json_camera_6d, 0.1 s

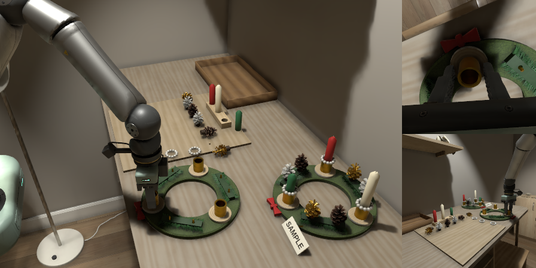R -122 157 892, 1 82 58, -4 -57 82, 39. Camera 1572, -1 -82 -57
{"arm": {"position": [-0.122, 0.157, 0.892], "rotation": [-0.999, 0.033, -0.027, -0.041, -0.574, 0.818], "gripper": 0.039}}

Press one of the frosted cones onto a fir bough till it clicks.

{"arm": {"position": [-0.122, 0.156, 0.892], "rotation": [-0.999, 0.032, -0.026, -0.040, -0.575, 0.817], "gripper": 0.039}}
